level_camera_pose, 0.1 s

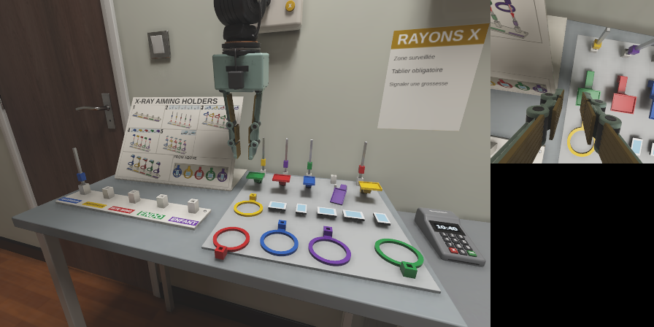R -5 156 608, 1 99 13, 97 2 -26, 30. Camera 284, 0 31 95, 100 1 0
R499539402501599513597502474030

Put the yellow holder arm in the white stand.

R508543410504599514597500474030
